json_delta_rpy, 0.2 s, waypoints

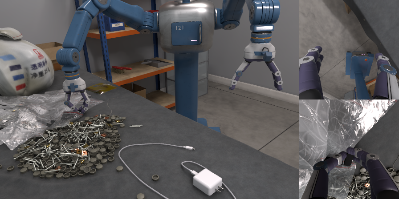R 570 -472 20, 1 0 -100, -25 97 0, 6, tips 0 -14 145, 12 2 144, -12 16 146. L 659 225 154, 0 0 -100, 0 -100 0, 126, tips 0 75 145, 12 -74 147, -12 -74 147. Camera 1449 -13 450, -91 -15 -40, -13 99 -7

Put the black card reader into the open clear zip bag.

{"right": {"position": {"x": 3.6, "y": -1.3, "z": 0.2}, "rotation": {"roll": -0.3, "pitch": 0.3, "yaw": 1.7}, "grip": 0.00, "thumb": {"thumb_x": 0.0, "thumb_y": 5.8, "thumb_z": -1.9}, "index": {"index_x": 0.0, "index_y": 0.4, "index_z": 0.8}, "middle": {"middle_x": 0.0, "middle_y": -9.5, "middle_z": -3.6}}, "left": {"position": {"x": 0.2, "y": -0.2, "z": 0.2}, "rotation": {"roll": 0.0, "pitch": -0.1, "yaw": 0.0}}}
